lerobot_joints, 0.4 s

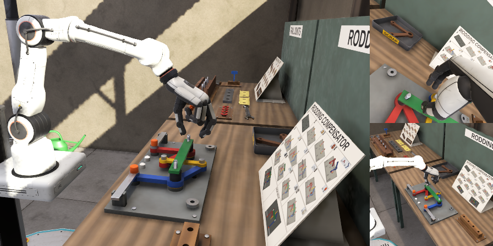R joints 3 7 97 -12 45 -12, 684 -9 990, 0 0 -100, 100 -4 0, 46, tips 21 33 177, 33 99 178, 9 100 178, -14 57 90, -31 56 81. Torso joints 378. Base. Camera 794 -997 1341, -13 94 -31, 99 14 2
{"j1.pos": 2.8, "j2.pos": 7.1, "j3.pos": 97.2, "j4.pos": -11.6, "j5.pos": 45.2, "j6.pos": -12.1, "grip.pos": 34, "thumb_x.pos": 20.7, "thumb_y.pos": 32.5, "thumb_z.pos": 176.7, "index_x.pos": 33.5, "index_y.pos": 99.4, "index_z.pos": 177.7, "middle_x.pos": 9.0, "middle_y.pos": 100.4, "middle_z.pos": 177.6, "ring_x.pos": -13.9, "ring_y.pos": 56.8, "ring_z.pos": 90.3, "little_x.pos": -30.5, "little_y.pos": 55.5, "little_z.pos": 81.2, "t1.pos": 378.2, "forward.pos": 0.0, "left.pos": 0.0, "turn_left.pos": 0.0}

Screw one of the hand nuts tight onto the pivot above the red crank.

{"j1.pos": -7.5, "j2.pos": 13.4, "j3.pos": 89.6, "j4.pos": -21.5, "j5.pos": 47.4, "j6.pos": 2.6, "grip.pos": 34, "thumb_x.pos": 20.9, "thumb_y.pos": 32.6, "thumb_z.pos": 176.7, "index_x.pos": 33.5, "index_y.pos": 99.7, "index_z.pos": 177.6, "middle_x.pos": 9.0, "middle_y.pos": 100.5, "middle_z.pos": 177.6, "ring_x.pos": -13.9, "ring_y.pos": 57.2, "ring_z.pos": 92.7, "little_x.pos": -29.6, "little_y.pos": 55.5, "little_z.pos": 83.9, "t1.pos": 378.1, "forward.pos": 0.0, "left.pos": 0.0, "turn_left.pos": 0.0}
